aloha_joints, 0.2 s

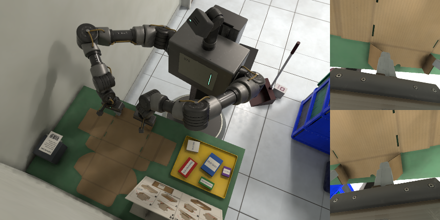R joints 113 42 -119 113 -65 15 -31, 481 -273 79, -2 14 -99, 19 -97 -14, 0. L joints 111 -13 -111 90 -56 17 28, 449 -118 79, 2 -14 -99, 19 -97 14, 0. Torso joints 635. Base. Camera 804 280 1310, -36 -26 -90, -57 82 -1
[1.937, -0.229, -1.934, 1.573, -0.985, 0.298, 0.482, 0.00, 1.979, 0.737, -2.073, 1.980, -1.130, 0.259, -0.542, 0.00, 0.635, 0.000, 0.000, 0.000]

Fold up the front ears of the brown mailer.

[1.942, -0.194, -2.017, 1.474, -1.003, 0.389, 0.339, 0.00, 1.969, 0.655, -2.129, 1.737, -1.152, 0.312, -0.708, 0.00, 0.634, 0.000, 0.000, 0.000]
